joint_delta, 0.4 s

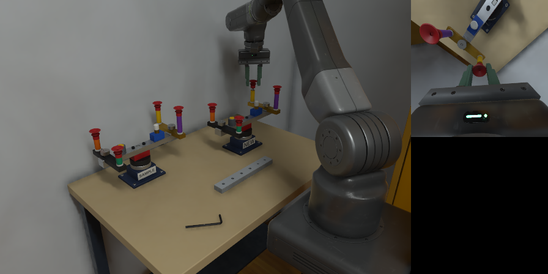R joints 27 53 52 -1 75 18, 603 -360 996, -2 -1 -100, 71 70 -2, 30. Torso joints 487. Base. Camera -165 622 1380, 65 -62 -44, -70 -72 -2

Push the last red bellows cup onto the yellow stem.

R500507507499487501489 B500500500
